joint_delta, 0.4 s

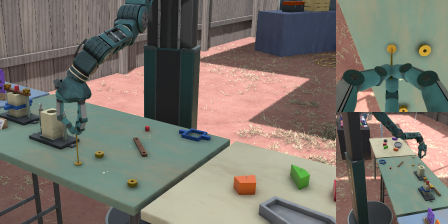R joints 0 37 46 -37 -64 -112, 610 -54 115, 0 0 -100, -54 84 0, 0, tips 0 -7 152, 5 3 152, -9 5 152. Torso joints 825. Base. Camera 1579 560 555, -90 -30 -32, -33 95 2

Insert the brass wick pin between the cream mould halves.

R519465664521384437501t500508496i491495494m510494494 B500500500
